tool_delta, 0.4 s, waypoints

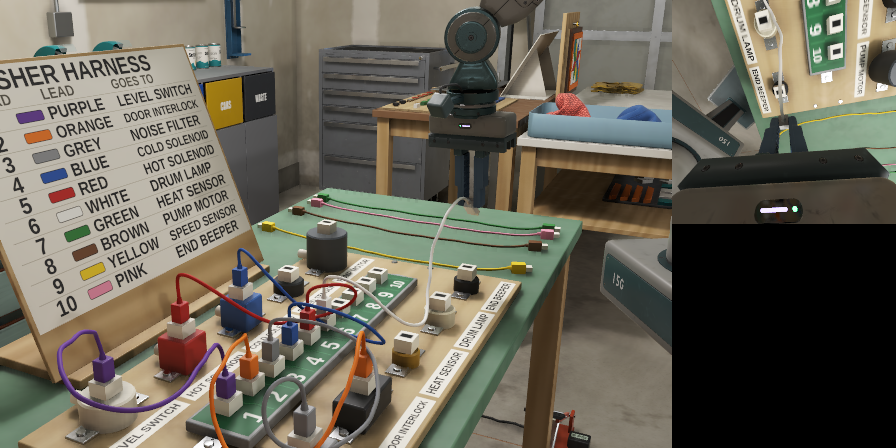R 193 272 985, 5 100 1, -84 4 55, 13. Base. Camera 417, 0 30 95, 100 0 0

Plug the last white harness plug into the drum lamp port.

R549490468500535495487 B501500500
